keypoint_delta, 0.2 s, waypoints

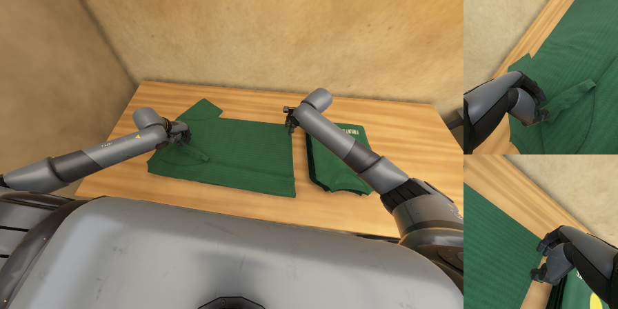R 272 583 449, -4 97 -23, 15 24 96, 39, tips 17 19 124, 26 75 125, 6 75 125, -15 75 121. L -220 596 381, -9 99 -14, -49 -16 -86, 18, tips 16 -30 124, 25 -64 124, 6 -64 124, -14 -64 121. Base. Head 9 62. Camera 672, 0 88 47, 100 0 0

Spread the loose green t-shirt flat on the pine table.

R503504513503509523502498516t500500500i500501500r500500500 L491507484506505510512501518t500500500i500500500m500500500r500500500 B500500500 E500498
